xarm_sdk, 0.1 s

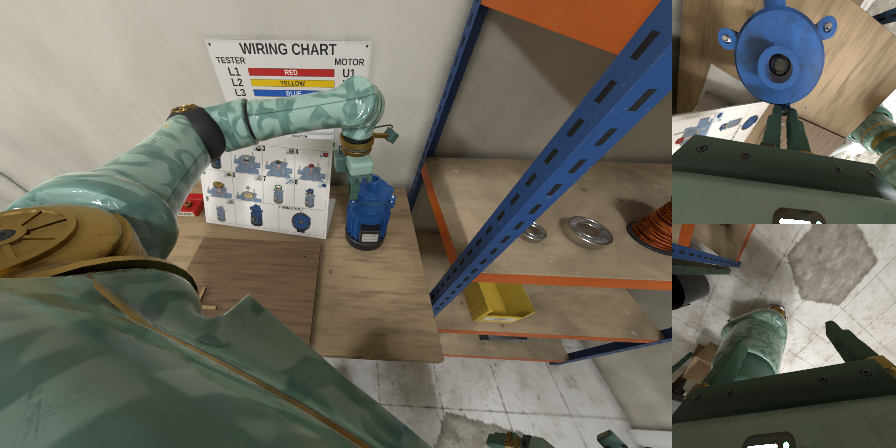R 258 -288 -13, 0 -1 -100, -12 -99 1, 110. L 486 260 214, -1 0 -100, -68 -73 0, 9. Base. Head 36 50. Camera 120 45 593, 52 38 -77, 59 -81 0
right.set_servo_cartesian([258.0, -287.8, -12.9, 179.5, 0.1, -6.8])
right.set_gripper_position(850)
left.set_servo_cartesian([485.6, 259.7, 213.7, 179.7, 0.1, -42.8])
left.set_gripper_position(71)
base.move(0.0, 0.0, 0.0)
head.move(36.1, 50.0)

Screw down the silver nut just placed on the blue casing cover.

right.set_servo_cartesian([257.8, -288.0, -12.9, 179.5, 0.1, -6.8])
left.set_servo_cartesian([485.9, 259.6, 214.2, 179.7, 0.1, -47.5])
left.set_gripper_position(179)
